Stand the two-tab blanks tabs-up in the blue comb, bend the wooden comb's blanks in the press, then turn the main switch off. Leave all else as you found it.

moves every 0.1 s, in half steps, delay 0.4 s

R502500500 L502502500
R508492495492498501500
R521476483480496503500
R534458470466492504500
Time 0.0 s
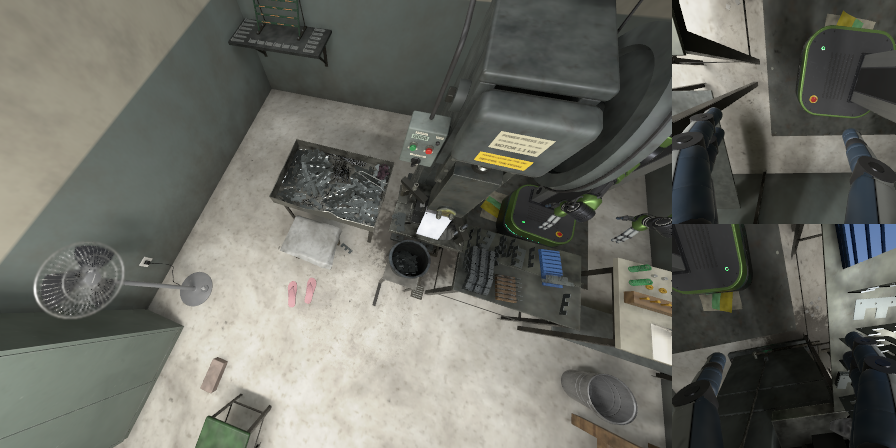C570 R776828365500600500456500410126t500425646i512574647m488574647e822742408 L877841346500600500544500590126t500575645i512426647m488426647e931746375

R547442459453488507500
R553432454445486508500
R556428452441486508500
R556428450439486506500
R556428450439484506500
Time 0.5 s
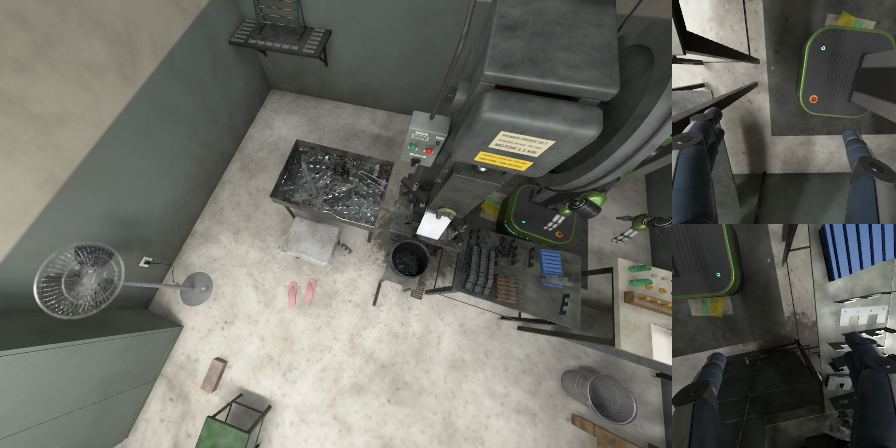C570 R779824361499599489459489410126t500425646i512574647m488574647e826744413 L877841346500600500544500590126t500575645i512426647m488426647e931746375

R556428448439484506500
R556428448439486508500
R556428448439486508500
R556428450439486508500
R556430450439486508500
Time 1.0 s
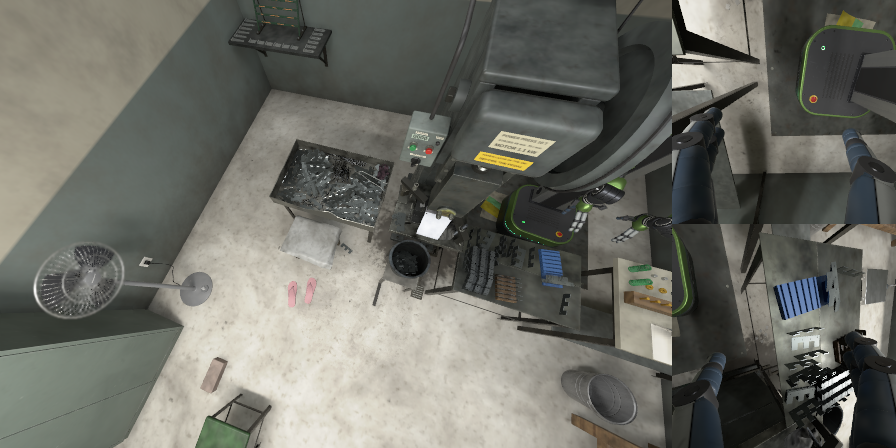C570 R789809350497587450469452418126t500425646i512574647m488574647e840747428 L877841346500600500544500590126t500575645i512426647m488426647e931746375

R556430448439486508500
R556432448439486506500
R554432448439484508500
R554432448439484508500
R554432446439486508500
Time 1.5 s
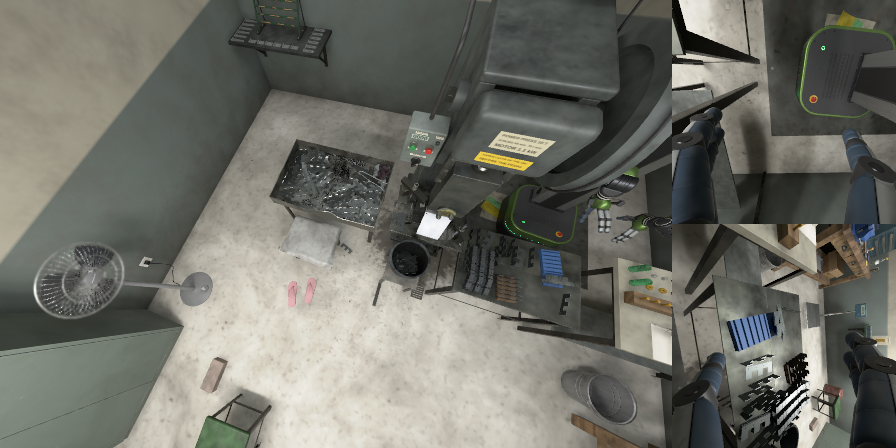C570 R800794338500560420480421442126t500425646i512574647m488574647e850747440 L877841346500600500544500590126t500575645i512426647m488426647e931746375

R554432444439486506500
R554432446441486506500
R554432446441484508500
R554434444441484508500
R550440447443486506500
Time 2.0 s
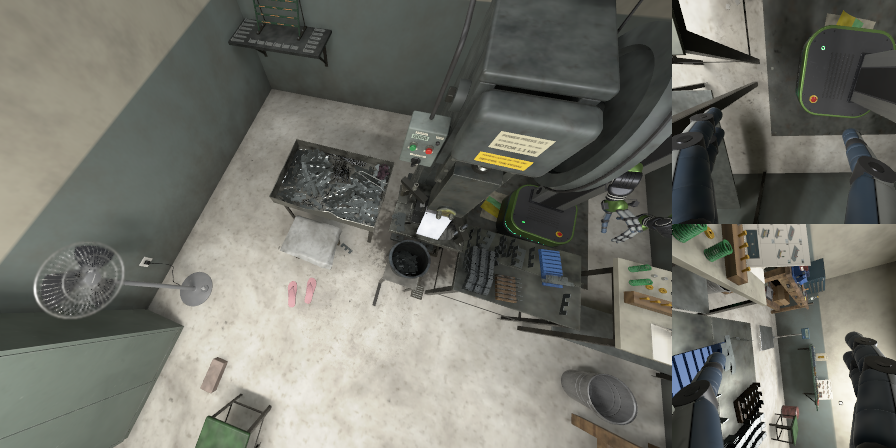C570 R811779327507522403488403477126t500425646i512574647m488574647e855746447 L877841346500600500544500590126t500575645i512426647m488426647e931746375

R543448455452488505500
R530464470466492504500
R517478483480496503500
hold
hold
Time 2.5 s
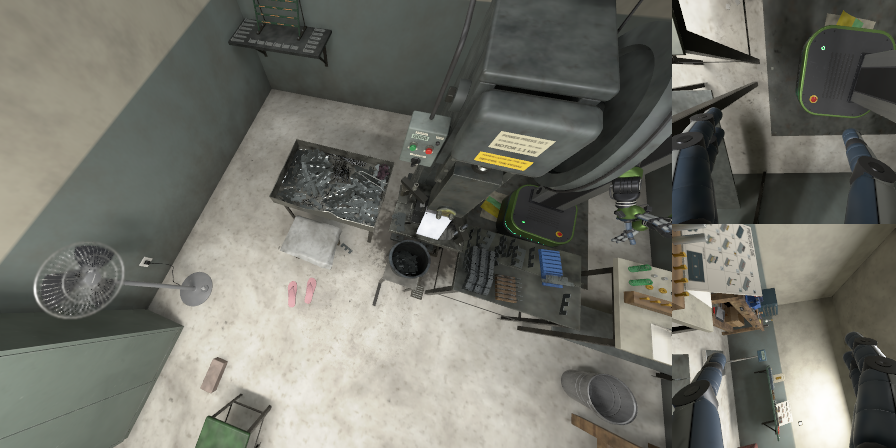C570 R822765315517483403493401516126t500425646i512574647m488574647e853746448 L877841346500600500544500590126t500575645i512426647m488426647e931746375

hold
hold
hold
hold
hold
R502502502
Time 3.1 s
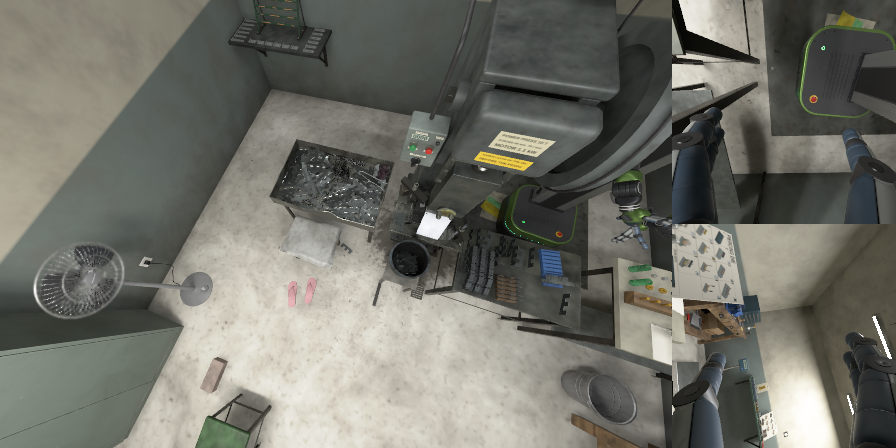C570 R825760312520472406494404527126t500425646i512574647m488574647e851746446 L877841346500600500544500590126t500575645i512426647m488426647e931746375

R504504504
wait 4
B500500498
B500500494
B499501489
B499501483
R502500502 B499501477
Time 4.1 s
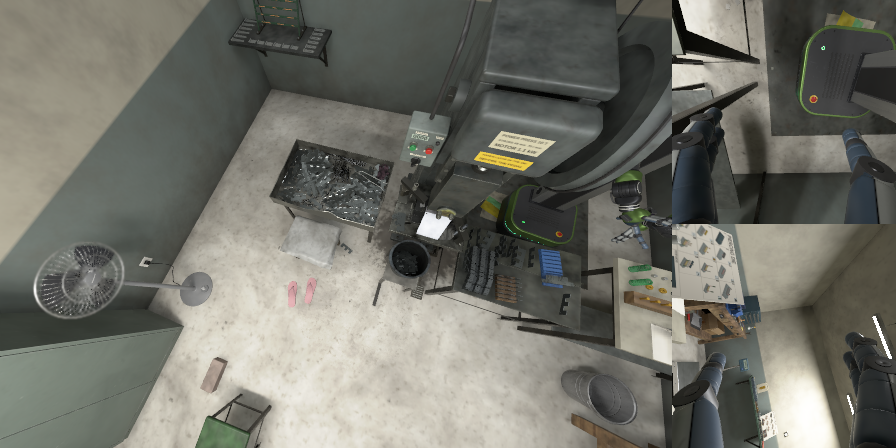C570 R825761312520472406494404527126t500425646i512574647m488574647e851746446 L877841346500600500544500590126t500575645i512426647m488426647e931746375

B498501472
L500502502 B497502467
B498502461
B498502456
B497502451
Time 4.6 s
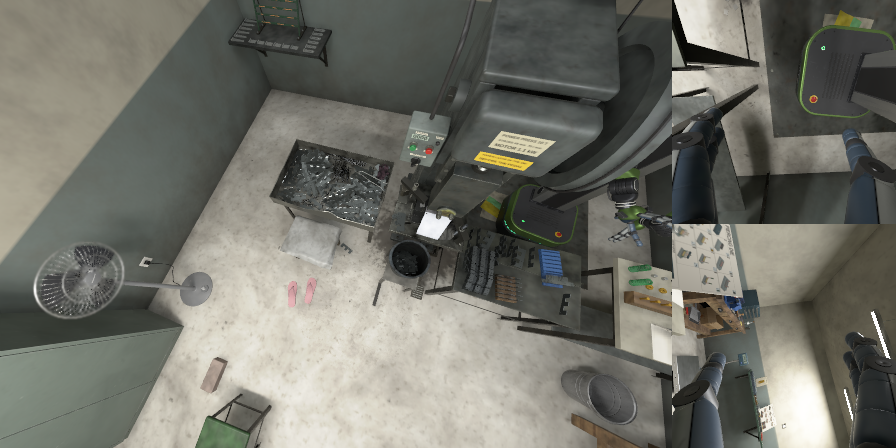C570 R820761317515472405495404527126t500425646i512574647m488574647e853746449 L873841347500600500548500588126t500575645i512426647m488426647e929746374

B496503446
B496503442
B496503438
B496503434
B496504430
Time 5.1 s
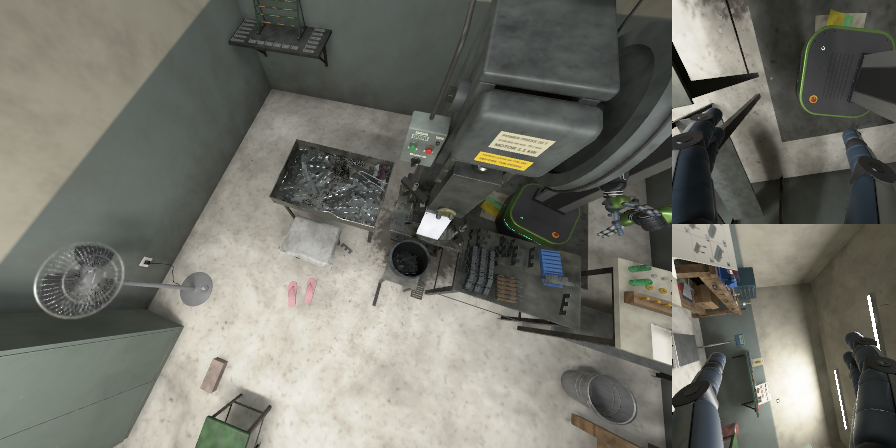C570 R806761331501472404499404528126t500425646i512574647m488574647e858746457 L863841354500600500561500580126t500575645i512426647m488426647e922746371

B496504427
B496504424
B496504421
B495504418
B495504417
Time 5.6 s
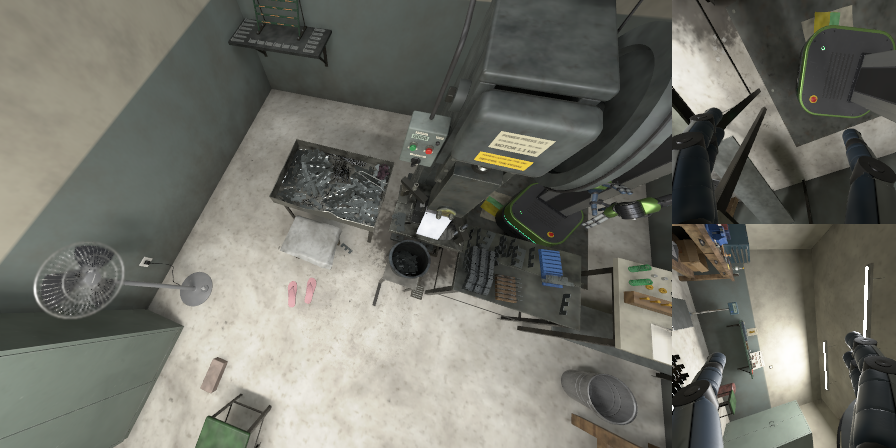C570 R789761358478472406506404527126t500425646i512574647m488574647e869746468 L850841366500600500578500563126t500575645i512426647m488426647e911746370

B495505416
B495505414
B495505413
B495504413
B495504413
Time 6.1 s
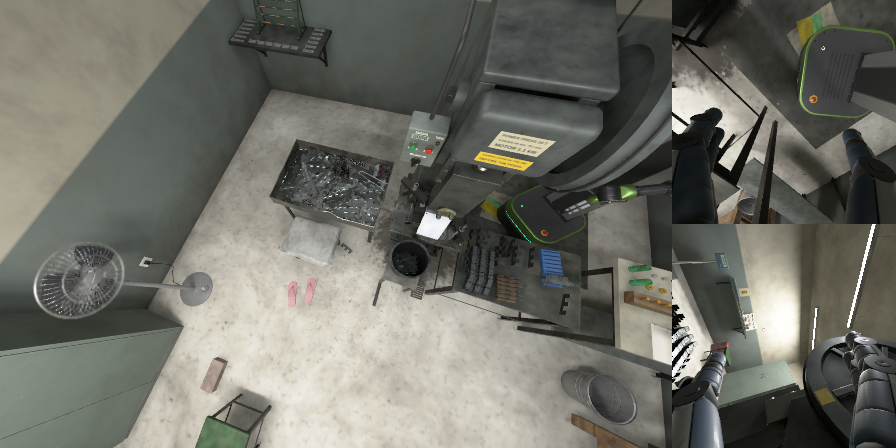C570 R776761395452472417514404524126t500425646i512574647m488574647e886746477 L837841386500600500593500537126t500575645i512426647m488426647e897746371

B495504413
B495505414
B495505415
B495504416
B495504418
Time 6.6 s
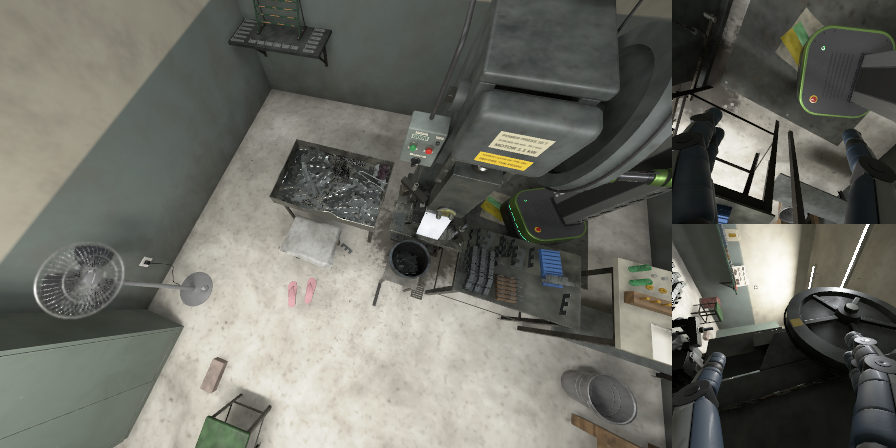C570 R777761438428472437521404518126t500425646i512574647m488574647e906746481 L831841410500600500600500506126t500575645i512426647m488426647e883746377

B495504420
B495504423
B496504426
B496504429
B496503432
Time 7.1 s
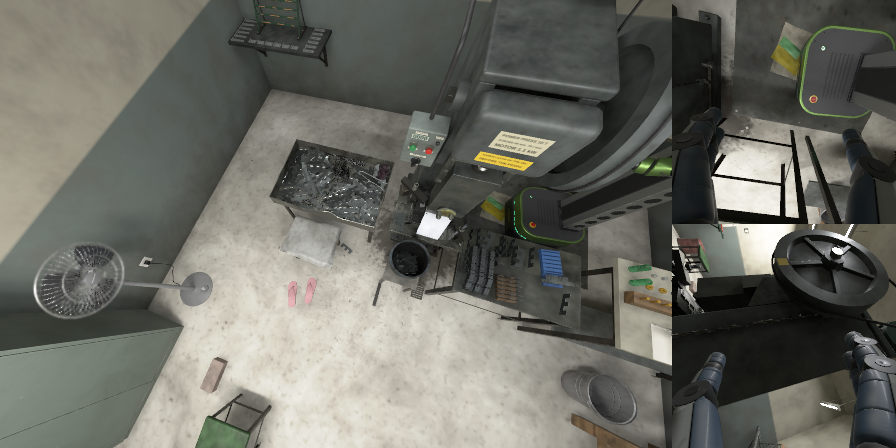C570 R790761478412472463525404511126t500425646i512574647m488574647e926746478 L833841434500600500597500474126t500575645i512426647m488426647e872746387

B496503436
B496503441
B497503445
B497503449
B497502454
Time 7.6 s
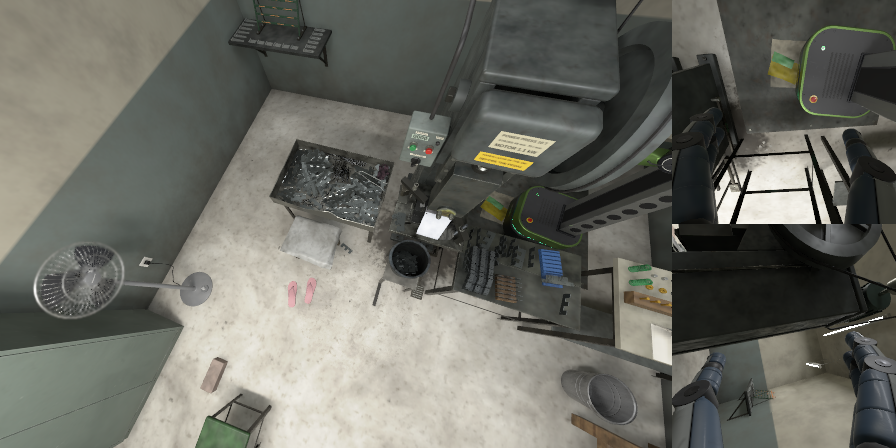C570 R811761508405472488527404504126t500425646i512574647m488574647e942746471 L840841454500600500586500449126t500575645i512426647m488426647e865746398

B497502459
B498502465
B498502470
B499501475
B499501481
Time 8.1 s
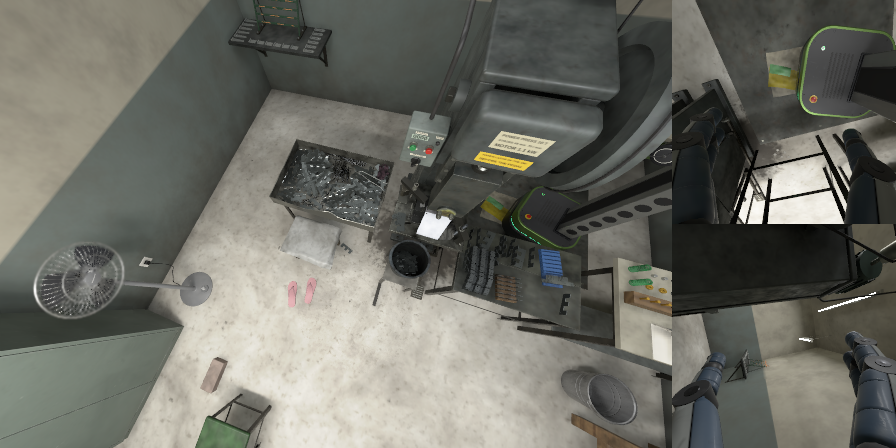C570 R832761526404472507528404498126t500425646i512574647m488574647e952746463 L849841467500600500574500433126t500575645i512426647m488426647e862746407

B499501487
B499500492
hold
hold
hold
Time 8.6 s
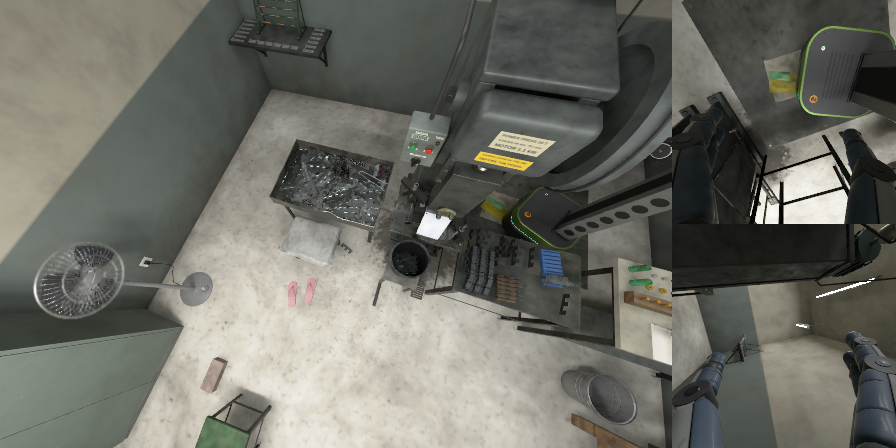C570 R844761533406472518527404495126t500425646i512574647m488574647e957746458 L855841473500600500566500425126t500575645i512426647m488426647e861746412

hold
B502500500
B507499499
B513498498
B519498497
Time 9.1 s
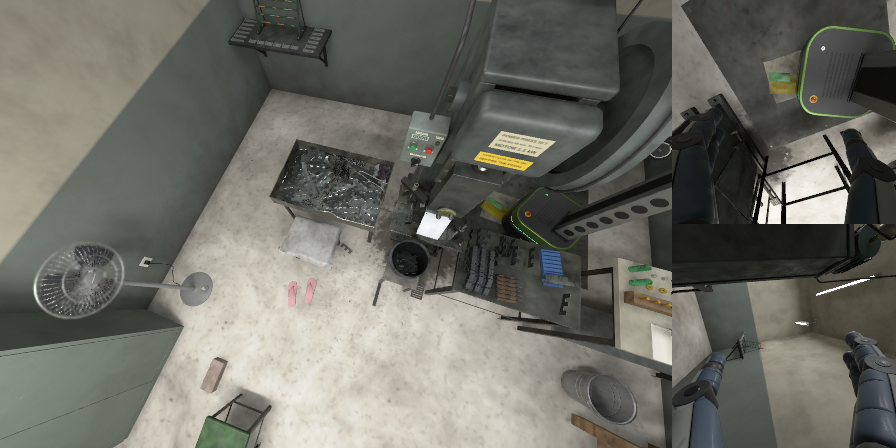C570 R845761534406472519527404495126t500425646i512574647m488574647e958746457 L856841474500600500565500424126t500575645i512426647m488426647e861746412

B525497496
B530496495
B535496494
B540496493
B544495493
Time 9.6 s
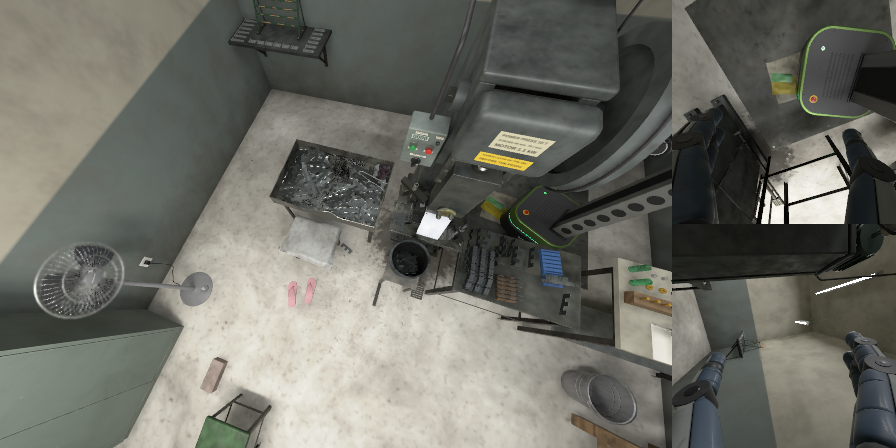C570 R843760539406472520527404495126t500425646i512574647m488574647e955746461 L853840479500600500565500424126t500575645i512426647m488426647e858746417

B548494492
B552493491
B555493491
B558493491
B560493490
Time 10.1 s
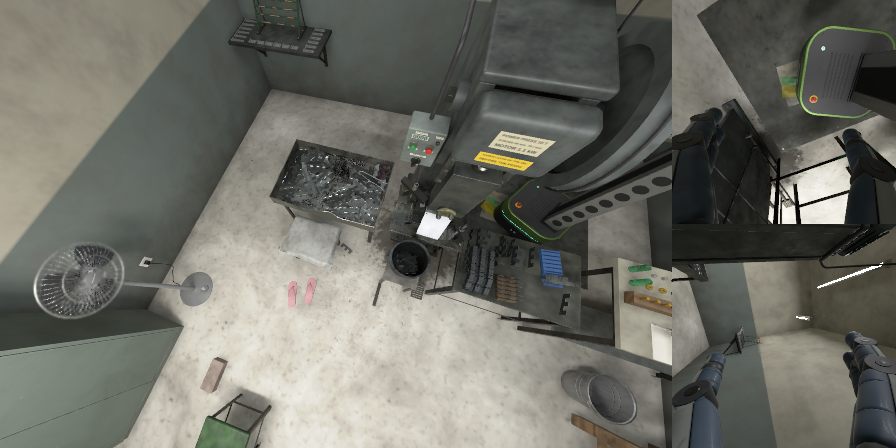C570 R834761559406472522527404494126t500425646i512574647m488574647e945746477 L842841498500600500563500422126t500575645i512426647m488426647e847746435

B562492490
B563492490
B563492490
B563492490
B563492490
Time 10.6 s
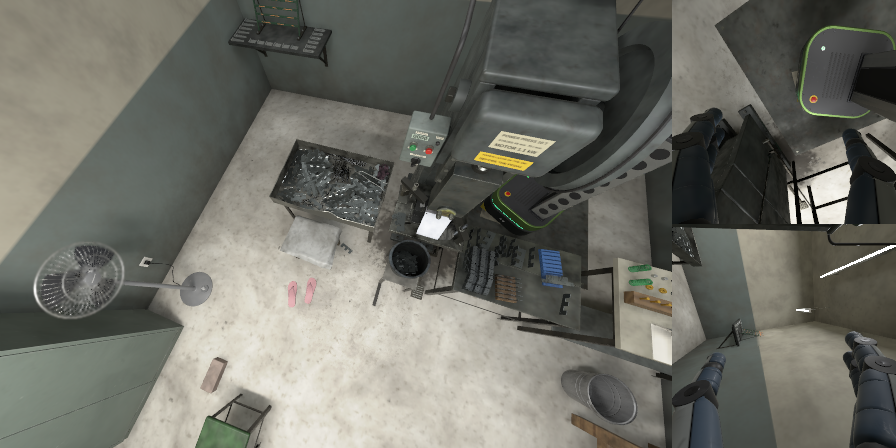C570 R822761588407472525527404493126t500425646i512574647m488574647e931746501 L828841527500600500560500420126t500575645i512426647m488426647e831746462

B562493490
B560493490
B557493491
B554493491
B551494491
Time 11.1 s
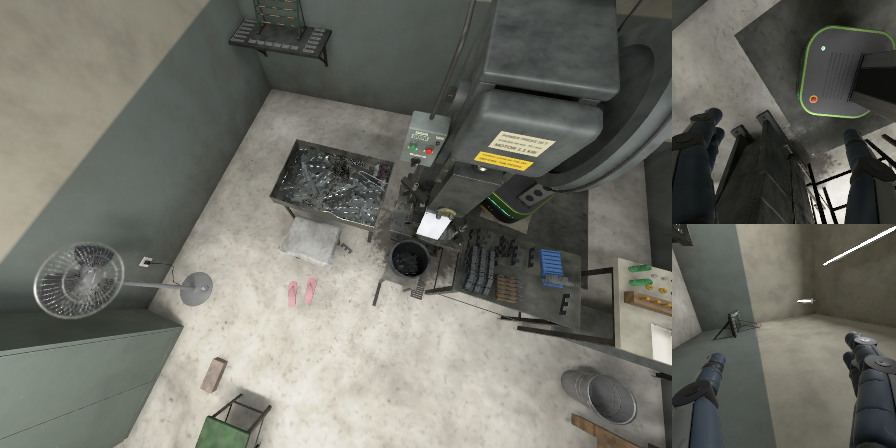C570 R810761620408472529526404492126t500425646i512574647m488574647e915746529 L814841559500600500557500418126t500575645i512426647m488426647e815746494

B548494492
B544495493
B539495494
B534496495
B529496495
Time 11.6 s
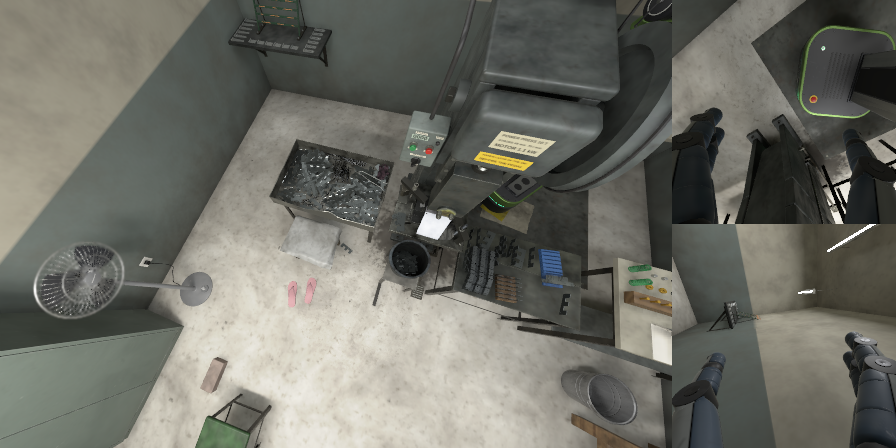C570 R801761649409472532526404491126t500425646i512574647m488574647e902746555 L802841587500600500554500416126t500575645i512426647m488426647e800746523

B524497496
B518498497
B512499498
hold
B503500501
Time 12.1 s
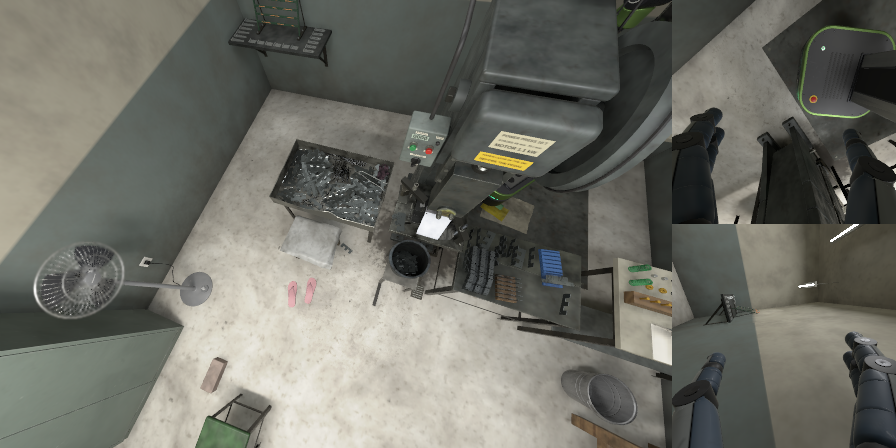C570 R795761667410472534526404491126t500425646i512574647m488574647e894746572 L796841606500600500553500415126t500575645i512426647m488426647e792746543

B504500503
B509499505
B513499508
B518499512
B523499515
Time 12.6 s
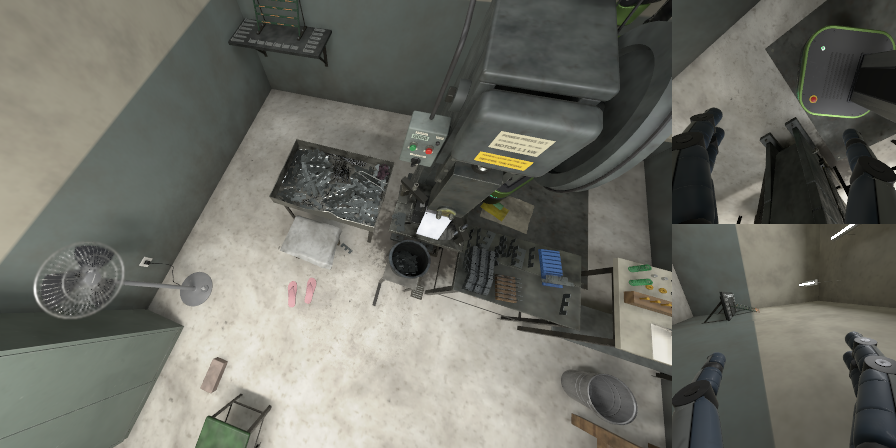C570 R793761671410472534526404490126t500425646i512574647m488574647e892746577 L794841610500600500552500415126t500575645i512426647m488426647e789746548

B528498517
B531498519
B534499522
B538499525
B542498527
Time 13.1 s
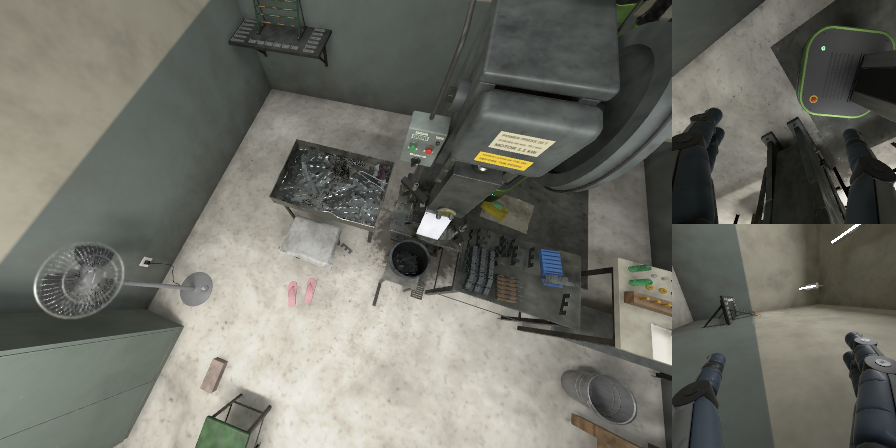C570 R784761677409472530526404492126t500425646i512574647m488574647e887746586 L787841616500600500556500417126t500575645i512426647m488426647e785746553

B546498529
B549498531
B552498533
B554498535
B556498536
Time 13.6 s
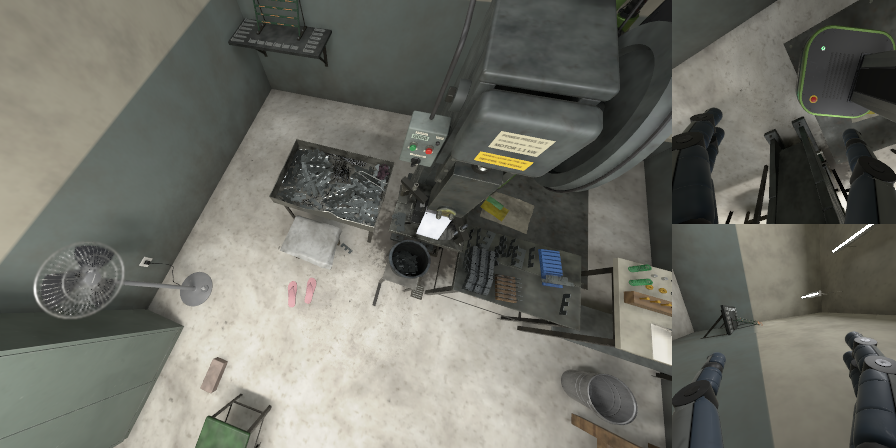C570 R762761688406472522527404494126t500425646i512574647m488574647e874746606 L770841627500600500563500422126t500575645i512426647m488426647e775746565

B558498538
B560498539
B562498540
B563498540
B565498540
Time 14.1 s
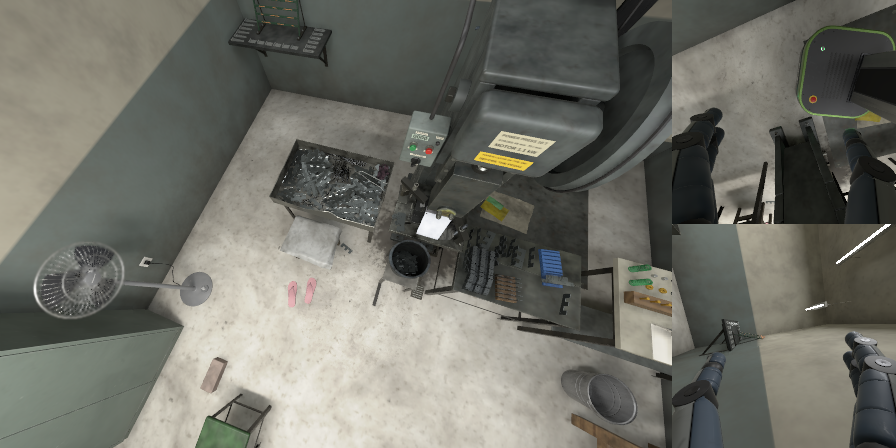C570 R729761700404472510528404497126t500425646i512574647m488574647e852746631 L745841641500600500572500431126t500575645i512426647m488426647e759746578

B565498541
B564498542
B564499542
B564498541
B563498540
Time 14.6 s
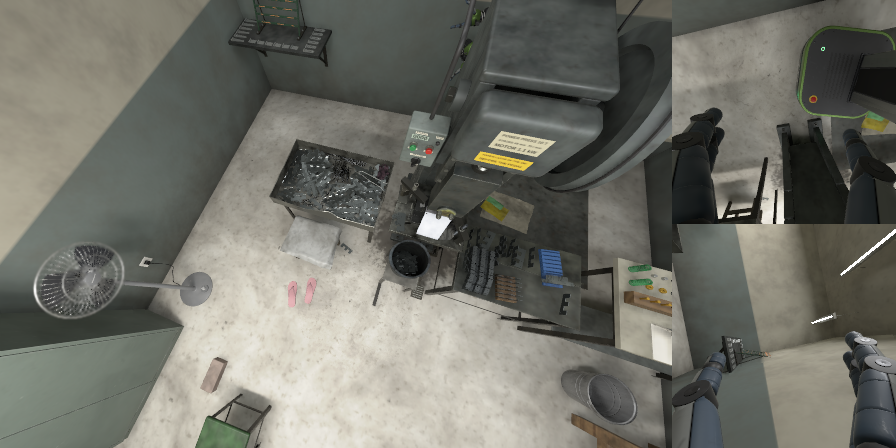C570 R688762712404473495527404502126t500425646i512574647m488574647e823746659 L713841655500600499582500443126t500575645i512426647m488426647e738747591

B562498540
B562497540
B559497538
B556497536
B554498535
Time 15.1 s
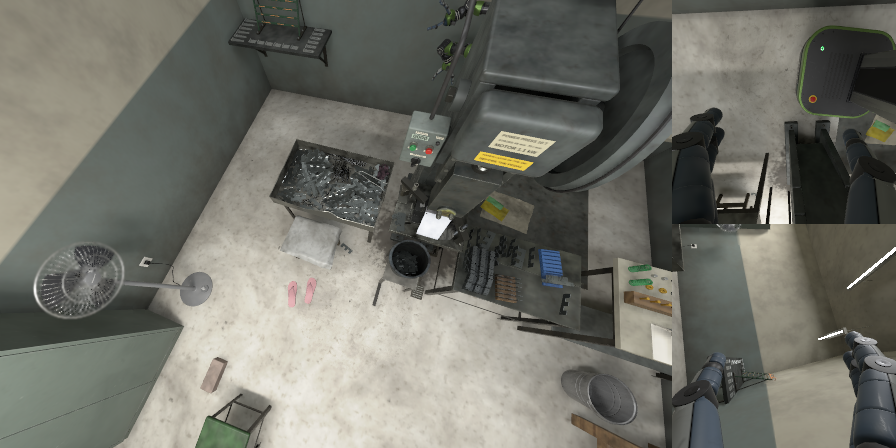C570 R647761712406473481527404506126t500425646i512574647m488574647e788746682 L680841661500600500590500456126t500575645i512426647m488426647e715747602

B552498533
B550499531
B548499530
B544499528
B539498525
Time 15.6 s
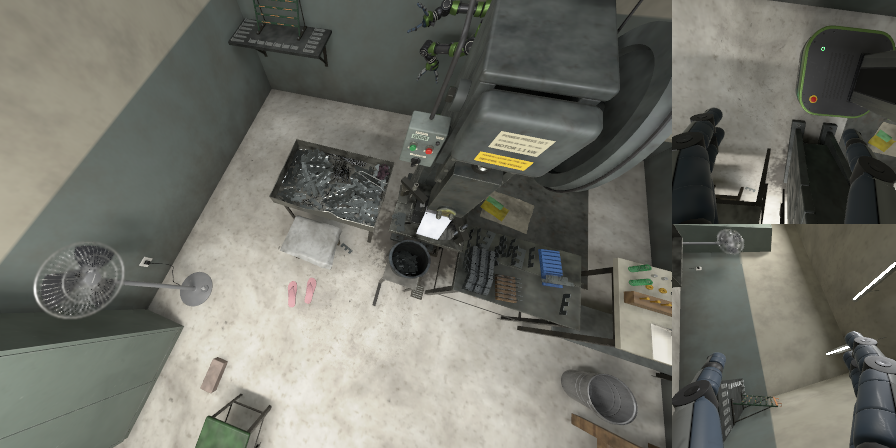C570 R612761711410472468527404510126t500425646i512574647m488574647e750746700 L651841664499600499595500469126t500575645i512426647m488426647e689746613

B534498522
B531498520
B528499518
B524499515
B519499512
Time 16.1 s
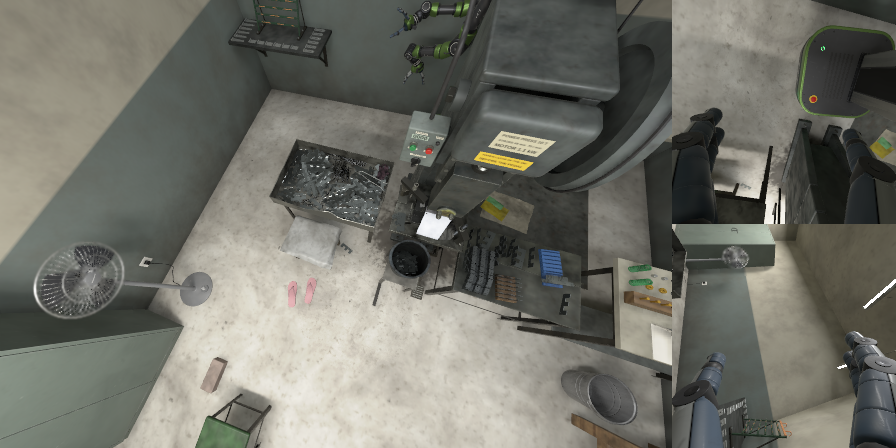C570 R582761704413472458525404512126t500425646i512574647m488574647e721746710 L627841662500600500598500479126t500575645i512426647m488426647e670746616

B515499510
B510499507
B505500504
B502500501
B502500500
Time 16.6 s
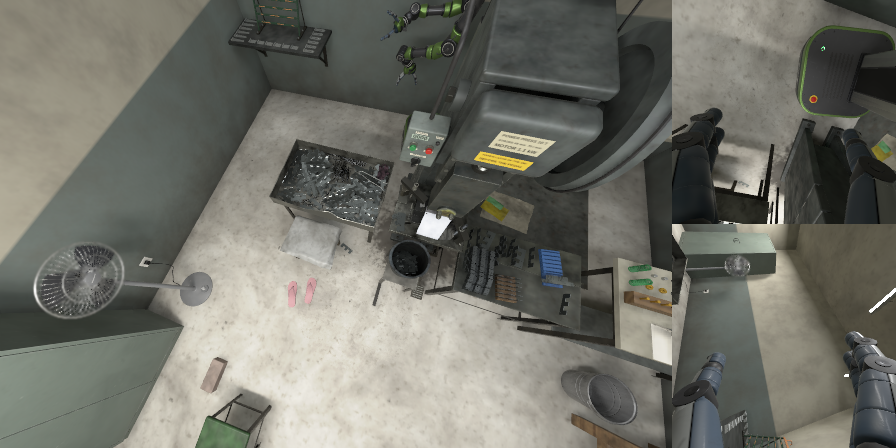C570 R566761700416473454524404514126t500425646i512574647m488574647e703746714 L613841661500600500599500485126t500575645i512426647m488426647e658746617

B505500500
B508500500
B511500500
B513500500
B516500501
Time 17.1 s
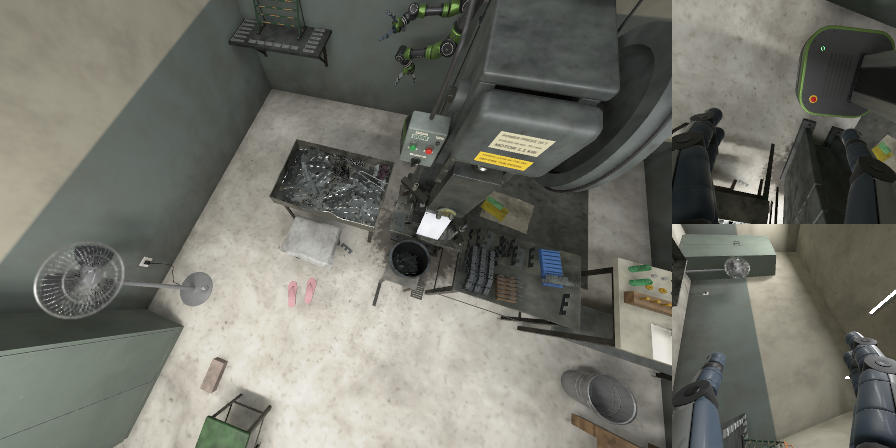C570 R564761699416472453524404514126t500425646i512574647m488574647e700746714 L612841660500600500599500486126t500575645i512426647m488426647e656746617

B519500501
B522500501
B524500500
B526500501
B529500501
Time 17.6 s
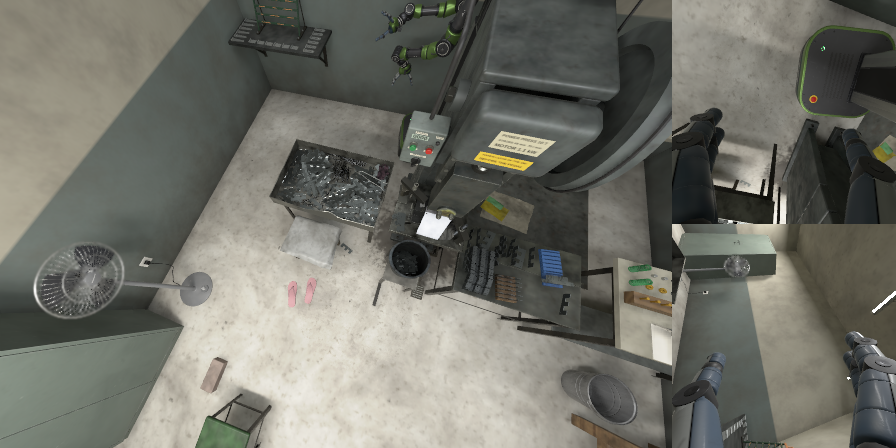C570 R557761700416472453524404514126t500425646i512574647m488574647e693746715 L604841661500600500599500486126t500575645i512426647m488426647e650746618

B532500501
B534500501
B536500501
B539500501
B541500502
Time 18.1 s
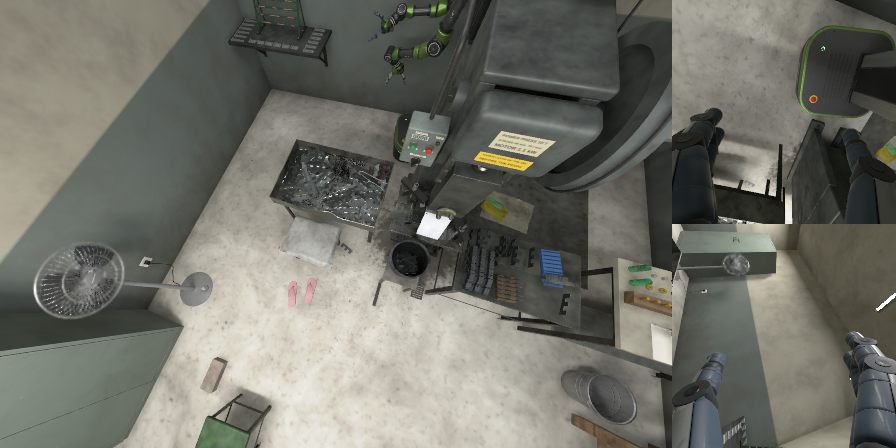C570 R543761702417472452524404514126t500425646i512574647m488574647e680746717 L590841663500600500599500486126t500575645i512426647m488426647e637746620

B543500502
B545500501
B548501501
B550501502
B551500502
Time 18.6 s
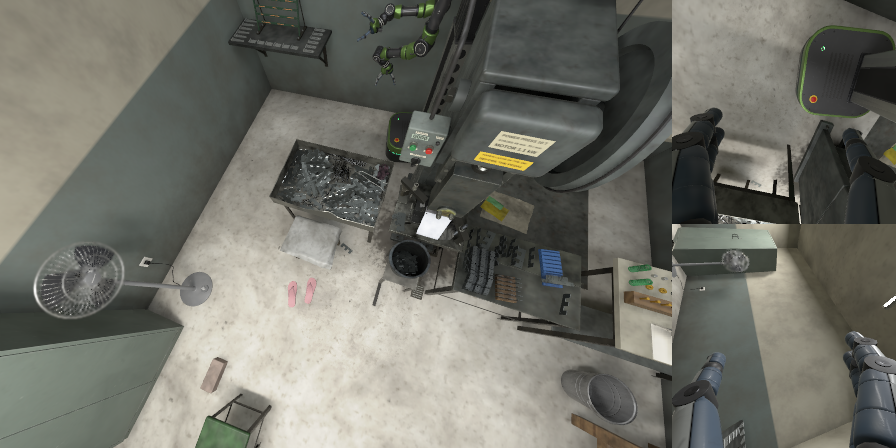C570 R522761704417472452524404514126t500425646i512574647m488574647e660746720 L570841665500600500599500487126t500575645i512426647m488426647e617746622

B553500502
B554500502
B556500502
B557500502
B559500502
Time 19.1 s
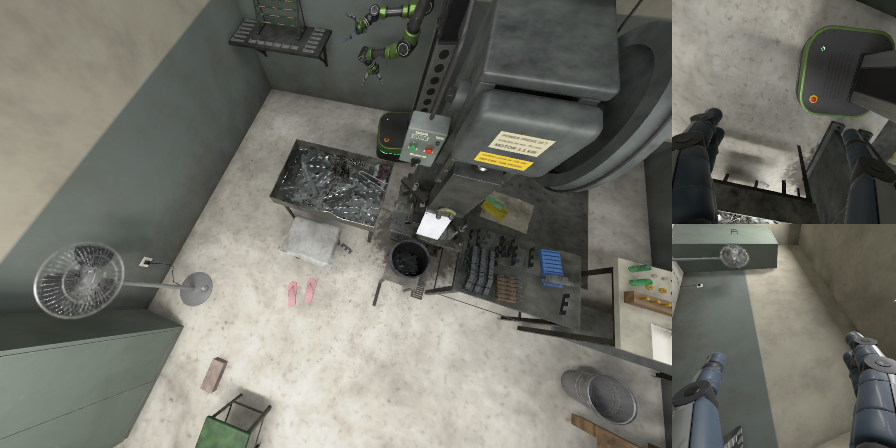C570 R496761706417472451524404514126t500425646i512574647m488574647e634746723 L544841668500600500599500487126t500575645i512426647m488426647e592746625

B560500502
B562501502
B563501502
B563500502
B564500502
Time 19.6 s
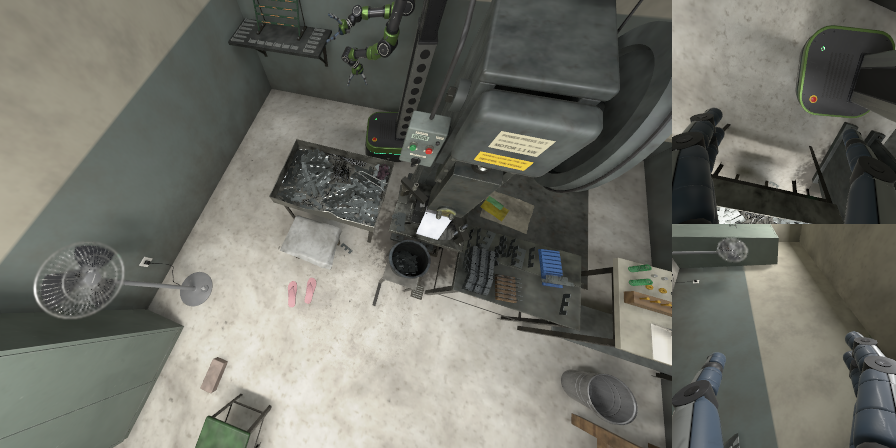C570 R465761709417472451524404514126t500425646i512574647m488574647e603746727 L513841671500600500599500488126t500575645i512426647m488426647e562746629

B565500502
B565500502
B565500502
B566501502
B567501502
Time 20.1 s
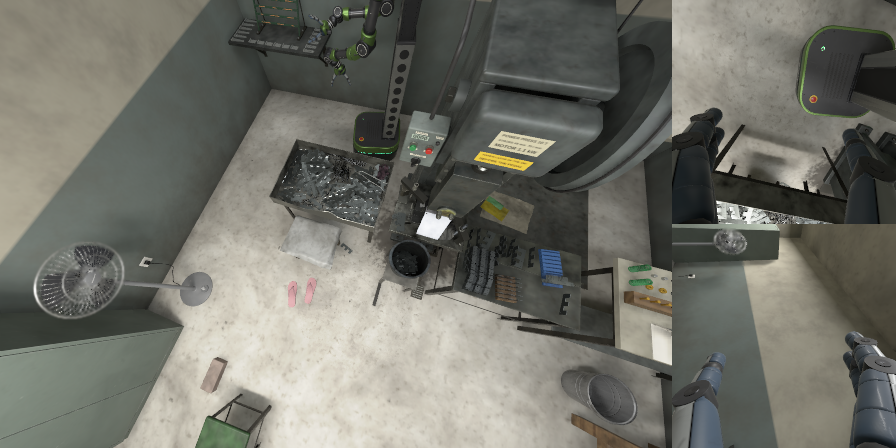C570 R431761712418472450523404515126t500425646i512574647m488574647e569746731 L480841675500600500599500489126t500575645i512426647m488426647e529746633

B567500503
B567500503
B566500502
B566500502
B566500502
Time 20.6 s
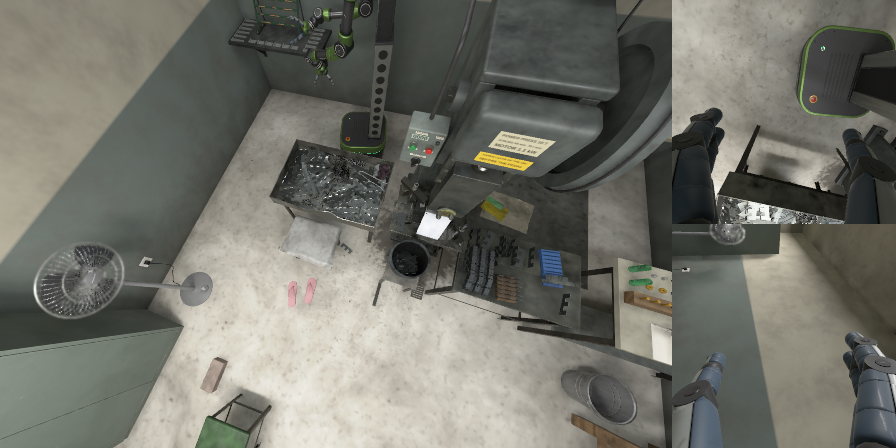C570 R396761715418472450523404515126t500425646i512574647m488574647e534746735 L444841678500600500599500489126t500575645i512426647m488426647e494746636

B566500502
B565501502
B564501502
B563500502
B562500502
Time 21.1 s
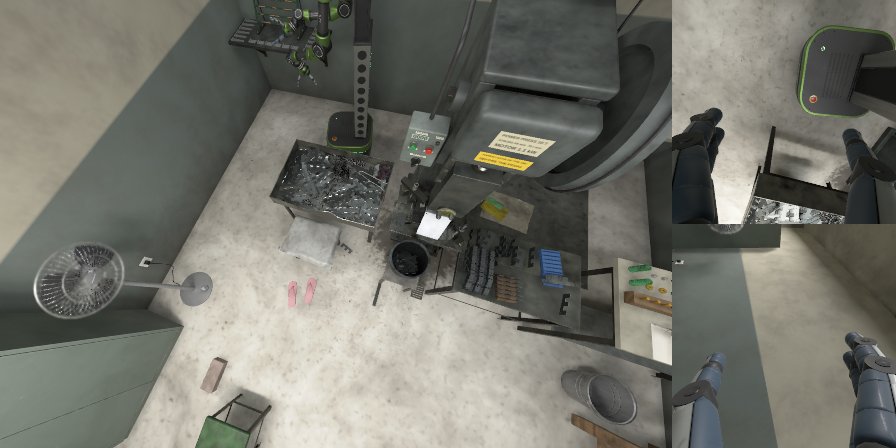C570 R360761717419472449523404515126t500425646i512574647m488574647e498746739 L409841681500600500600500490126t500575645i512426647m488426647e459746639

B562500502
B561500502
B559500502
B557501502
B556501502
